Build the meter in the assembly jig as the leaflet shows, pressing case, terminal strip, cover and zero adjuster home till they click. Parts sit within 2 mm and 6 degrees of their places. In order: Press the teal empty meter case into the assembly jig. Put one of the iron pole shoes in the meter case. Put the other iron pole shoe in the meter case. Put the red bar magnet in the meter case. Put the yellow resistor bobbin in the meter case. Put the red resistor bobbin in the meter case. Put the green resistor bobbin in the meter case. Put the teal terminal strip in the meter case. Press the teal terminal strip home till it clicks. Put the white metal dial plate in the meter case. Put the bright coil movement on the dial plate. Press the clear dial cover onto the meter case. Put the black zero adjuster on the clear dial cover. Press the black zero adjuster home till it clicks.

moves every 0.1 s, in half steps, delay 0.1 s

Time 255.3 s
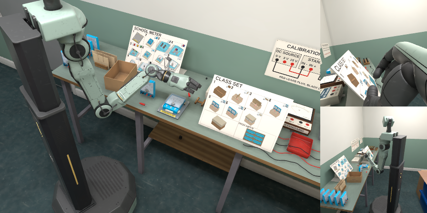C543 R557731541582555517545458421008t522537629i524576630m508553590r487548580e427755517

B500500554
B500500550
B500500547
B499500544
B499500541
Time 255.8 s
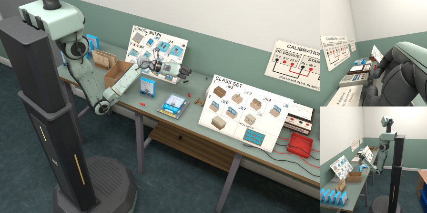C543 R545731572576555533560458432008t522537629i524576630m508553590r487548580e422755523

B500500537
B501500532
B500500527
R501500498 B500500523
B500500519
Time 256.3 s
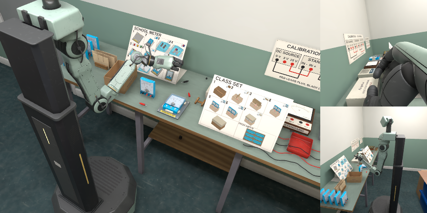C543 R534731591572555543568458440008t522537629i524576630m508553590r487548580e418755526

B500500514
R502500501 B500500509
B500500505
hold
hold
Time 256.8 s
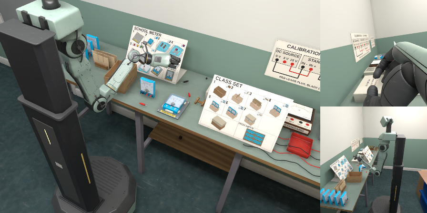C543 R530731596570555546571458443008t522537629i524576630m508553590r487548580e417755527

hold
R500506500
R500518500e500518500
R500534500e500536500
R500546500e498542499
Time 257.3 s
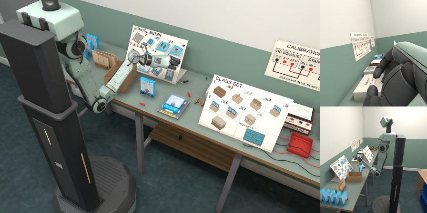C543 R530734596570555546571458443008t522537629i524576630m508553590r487548580e417757527

R500548500e497540497
R500544500e499540498
R500538500e500540500
R500534500e501540502
R500524500e505536505
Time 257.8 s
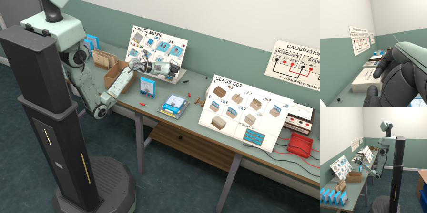C543 R530747596570555546571458443008t522537629i524576630m508553590r487548580e416768527

R500510500
hold
hold
hold
hold
R521502506497498510500
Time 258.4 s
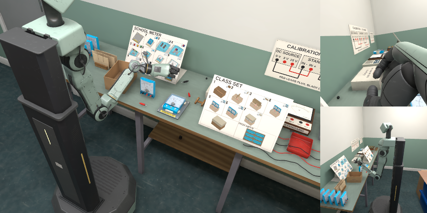C543 R530749596570555546571458443008t522537629i524576630m508553590r487548580e417773527

R545504510497496520500
R569506515498494524500
R585510521497494526500
R595512526498494524500
R593514530496494522500
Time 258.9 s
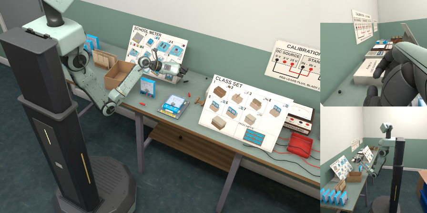C543 R544751600557567547579470446008t522537629i524576630m508553590r487548580e431768537

R592516534497496520500
R591518537499496518500
R586522542499496518500
R582526543498496516500
R571532542498496514500
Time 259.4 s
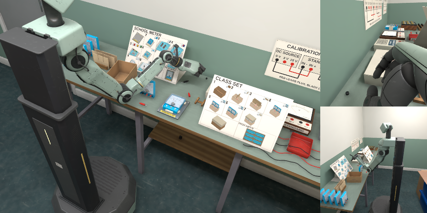C543 R569757610540578548586485451008t522537629i524576630m508553590r487548580e454755549

R562536538500498515500
R548538530499498512500
R528544518500498508500
R512538508
R503518503500500500500
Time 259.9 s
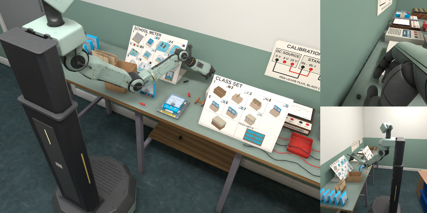C543 R584767619528583548589496454008t522537629i524576630m508553590r487548580e468741556

hold
hold
hold
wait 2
R498500501
hold
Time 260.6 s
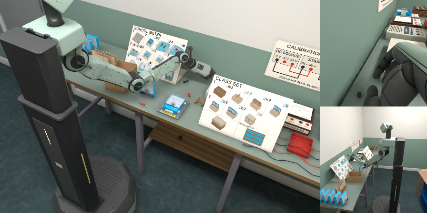C543 R584770619528583548589496454008t522537629i524576630m508553590r487548580e468740556

hold
hold
R508520515
R517540529
R516548533500498500500
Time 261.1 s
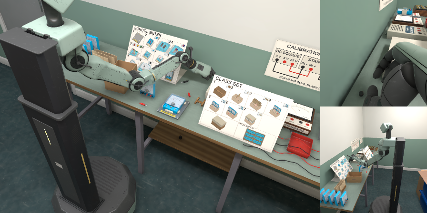C543 R585773622528583548589496454008t522537629i524576630m508553590r487548580e469739557

R514548531
R513546527
R508542517500500500500
R502536507
R500520500
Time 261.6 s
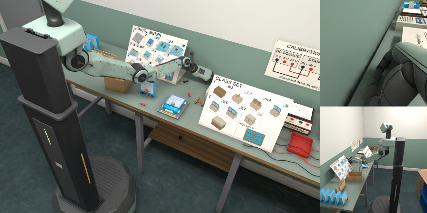C543 R589786628527583548589496455008t522537629i524576630m508553590r487548580e474730562

hold
hold
R500502500
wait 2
Rt500502500i500498500
Rt499505500i500495500
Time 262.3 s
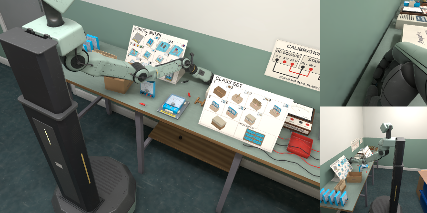C543 R589787628528583548589496455008t523537628i524576630m508553590r487548580e474729563

hold
Rt500503500i501495500
Rt500502500i501496500
hold
Rt500499500i500499500
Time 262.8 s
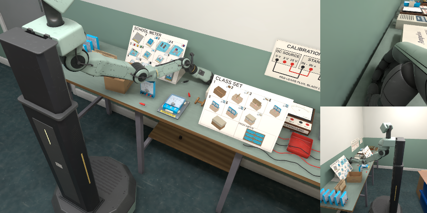C543 R589787628528583548589496455001t522541629i525570631m508553590r487548580e474729563

Rt500501498i500498498m500500498r500500498
Ri500497498m500499496r500500496
Rt500501499i500498499
Rt500502500i500497500m500500496r500500496
Rm500500496r500500497
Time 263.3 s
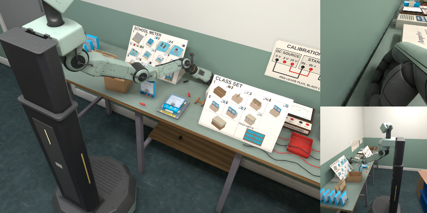C543 R589787628528583548589496455000t523541627i524569630m508552586r487549576e474729563

Rt500503500m500500496r500500497
R500494500t500502500i500498499m500500497r500501497
R500472500r500501499
R499448498
R494436484501506498500
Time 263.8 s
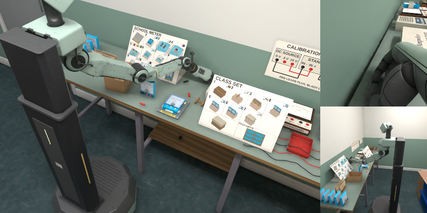C543 R589783628528583548589496455000t522541629i524568631m508553581r487550572e474730562

R490432470503514497500
R485440456503516497500
R481452441503516497500t500503499r500500499
R477462425504518495500t501504498i501497498m500501499
R471466415502520494500m500501497r500501498
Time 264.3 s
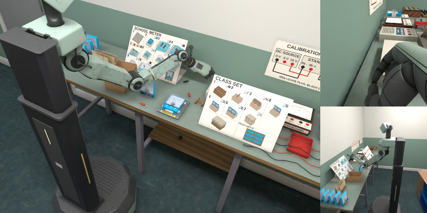C543 R585767616537581546582495443000t522541629i524568631m508553581r487550572e468740557

R465472409501520496500t501504498i501496498r500501497
R459480408502520499500m500500497
R454484409502522499500t500504499m500500498r500501498
R448488411501520498500m500500498
R443492414500520500500
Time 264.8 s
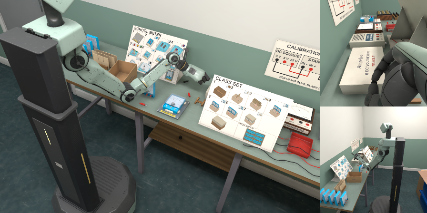C543 R574760591548578540569494428000t522542628i525568630m508553577r487551568e457753547

R437496419499520502500
R432498423499520504500
R426504428499520504500
R423506431499520504500
R420510435496520505500
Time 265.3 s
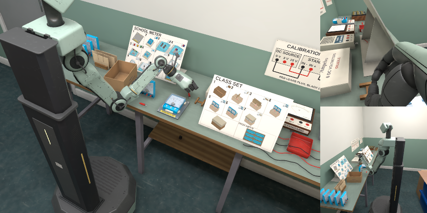C543 R555759568553579531555495417000t522542628i525568630m508553576r487551568e444763538

R417514440496520507500
R416520444498522508500
R421526449498522508500
R431538458498522508500
R448546469498520508500
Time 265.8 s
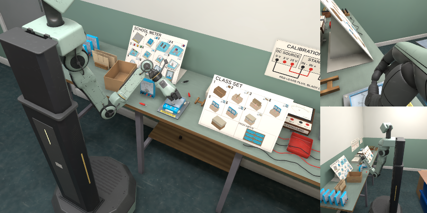C543 R532764552554582519538497408000t522542628i525568630m508553576r487551568e429770530

R473546484496512505500
R493538496t501504498r500500499
R499520498499502502500t501503499i500498499m500500501r499500500
Rt501502499m500500503r500499502
Rm500500504r500499503
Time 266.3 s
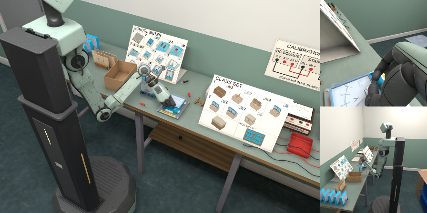C543 R527773549553584514531496405000t522542628i525568630m508553576r486551568e423772526

Rr500499503
Rm500499503r500499503
hold
R499502502
R501506502498500501500
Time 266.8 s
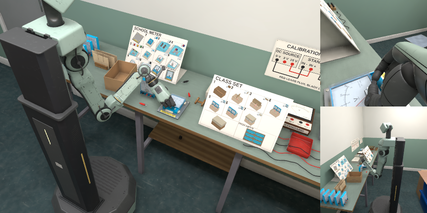C543 R527773549553584514531497405000t522541628i524568630m508552582r486550573e423772526

R501508502497500503500
R499506502
hold
hold
hold
